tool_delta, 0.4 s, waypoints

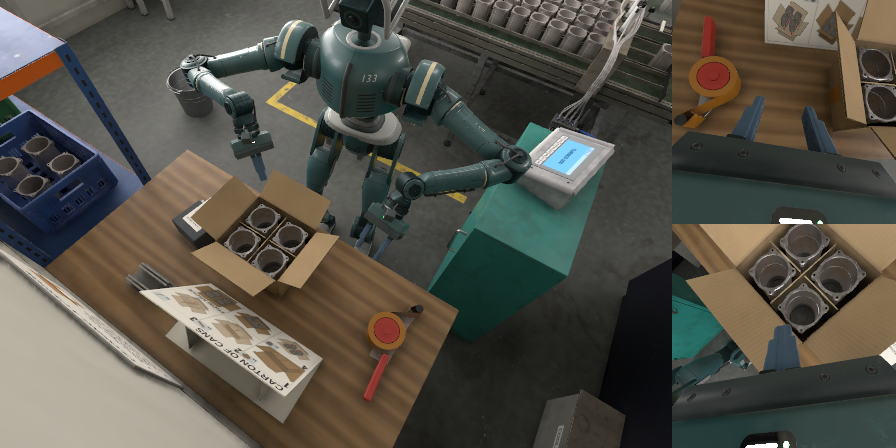R -180 864 692, 26 82 -51, -90 0 -44, 0. L 130 898 471, -46 71 -54, -75 2 66, 50. Base. Camera 1099, 4 85 52, 100 -4 0

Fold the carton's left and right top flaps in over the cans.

R462597475502524498500 L471564524510511487500 B500500500
